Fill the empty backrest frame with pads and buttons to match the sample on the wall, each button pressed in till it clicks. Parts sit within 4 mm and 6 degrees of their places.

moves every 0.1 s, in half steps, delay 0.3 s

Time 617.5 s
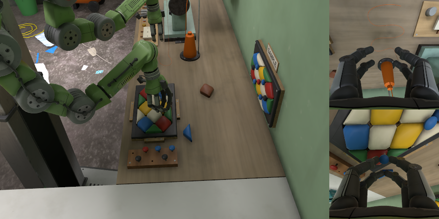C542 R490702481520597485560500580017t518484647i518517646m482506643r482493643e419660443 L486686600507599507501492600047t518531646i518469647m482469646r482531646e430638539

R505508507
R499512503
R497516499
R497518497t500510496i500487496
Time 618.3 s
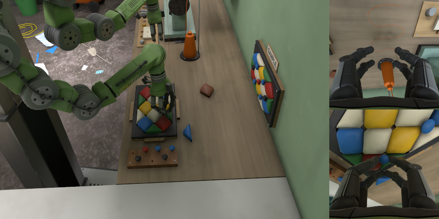C542 R492707484511599489560503580017t518484647i518517647m482506643r482493643e424657445 L486686600507599507501492600047t518531646i518469647m482469646r482531646e430638539

R497508499
hold
hold
hold
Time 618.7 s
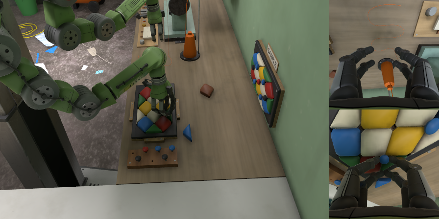C542 R492710484511599489560503580017t518484646i518517647m482506643r482493643e424658445 L486686600507599507501492600047t518531646i518469647m482469646r482531646e430638539

Rt500505499i500493498m500499500r500501500
Rt499500500i500499500m500499500r500501500
R497496499t500499500i500501500m500501500r500499500
Rt500499500i500502500m500502500r500498500
Rt501498500i500502500m500503500r500497500
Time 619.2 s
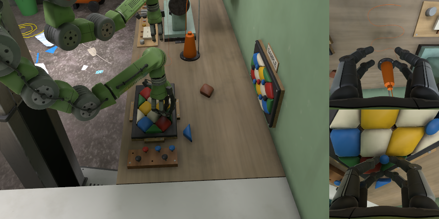C542 R492711484511599489560503580018t518484647i518518647m482507643r482493643e424658444 L486686600507599507501492600047t518531646i518469647m482469646r482531646e430638539

Rt500497500i500503500m500503500r500497500
Rm500503500r500497500
Ri500500499m500507502r500493502
R498496496t500504499i500495499m500504503r500496503
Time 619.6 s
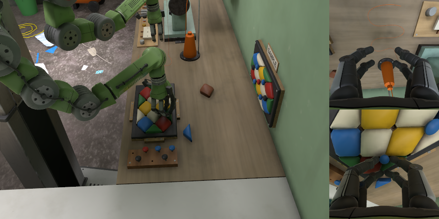C542 R492710484511599489560503580023t519481647i518520647m482509643r482491643e424658444 L486686600507599507501492600047t518531646i518469647m482469646r482531646e430638539

R499492498t500506500i500494500m500501503r500498503
R499486498i500495500r500501502
R500484500t500504500i500495500m500496501r500503501
R500488500t500505500i500494500m500496500r500504500
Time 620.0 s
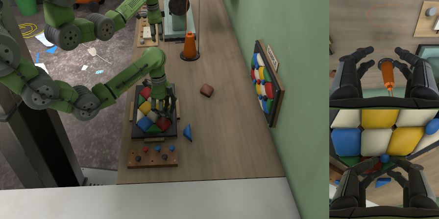C542 R492710484511599489560503580022t518481646i518519647m482515646r482485645e424658444 L486686600507599507501492600047t518531646i518469647m482469646r482531646e430638539

R500492500t500505500r500504500
Rt500502500i500497499m500497499r500503499
Rt500505498i500492497m500492497r500509497
R497502499t500501500i500498500m500499500r500501500
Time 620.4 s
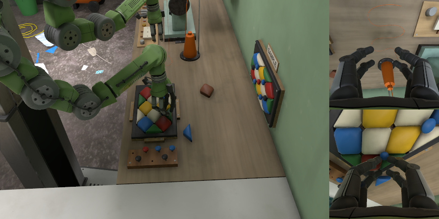C542 R492707484511599489560503580009t518488647i518513647m482511647r482488647e425658445 L486686600507599507501492600047t518531646i518469647m482469646r482531646e430638539

R497506499m500502501
R497510499m500503501
R498512496
R497512497
